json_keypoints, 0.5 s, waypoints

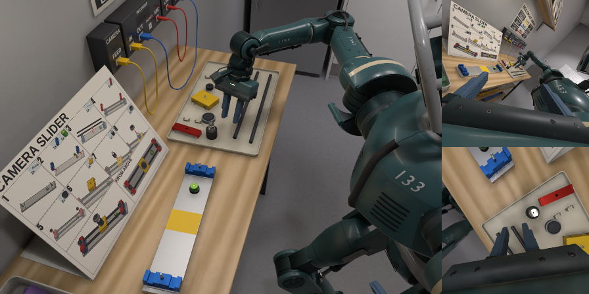R 332 -406 91, 19 18 -97, 73 -69 1, 28. L 307 243 307, 19 -97 -13, -88 -22 42, 110. Base. Camera 482 395 792, -11 -69 -71, -99 15 0
{"right": {"points": [309.3, -428.2, 207.1, 314.0, -389.5, 91.1, 349.2, -422.8, 91.5]}, "left": {"points": [285.2, 359.6, 321.9, 250.3, 228.2, 334.0, 364.6, 257.1, 279.4]}, "base": [0.0, 0.0, 0.000]}

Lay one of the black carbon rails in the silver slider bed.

{"right": {"points": [250.0, -556.8, 173.1, 235.7, -528.4, 54.9, 280.1, -547.9, 54.7]}, "left": {"points": [285.2, 359.5, 322.1, 250.3, 228.2, 334.3, 364.7, 257.0, 279.6]}, "base": [0.1, 0.1, 0.000]}
